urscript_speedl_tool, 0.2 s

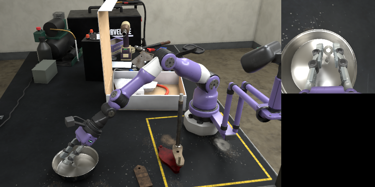R -245 605 673, -67 66 -34, -56 -14 82, 18. Camera 658, 0 48 88, 100 0 0

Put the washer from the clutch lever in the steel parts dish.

speedl(in_tool([-0.043, -0.008, 0.040, 0.00, 0.00, 0.00]), a=5)
rq_move(206)
